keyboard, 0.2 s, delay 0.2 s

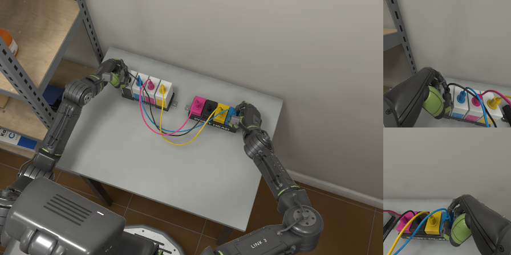R 152 1303 578, -52 77 36, 55 -3 84, 3, tips 17 33 106, 20 58 108, 7 45 63, -10 43 56, -22 42 51. L -197 1262 699, 64 76 12, 12 6 -99, 4, tips 18 -33 106, 18 -58 108, 7 -45 63, -10 -43 56, -22 -42 51. Base. Camera 1378, 1 93 38, 100 -1 0

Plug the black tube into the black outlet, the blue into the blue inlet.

R> a1 f7 s2 x3 L> d1 f7 s2 x4 thumb 1 -5 -4 index 1 4 -5
